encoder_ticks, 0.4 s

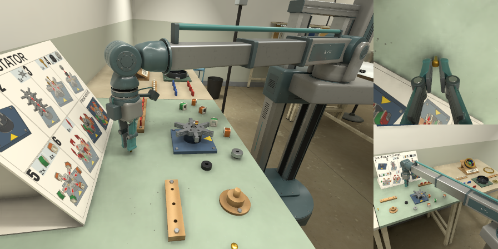R joints 68 89 230 245 0 -89 -23, 394 -868 882, 0 0 -100, 71 71 0, 10. Torso joints 636. Camera 885 -799 1204, -87 16 -47, 14 99 7
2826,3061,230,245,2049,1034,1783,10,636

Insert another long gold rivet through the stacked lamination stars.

2826,3068,230,244,2049,1027,1783,0,636
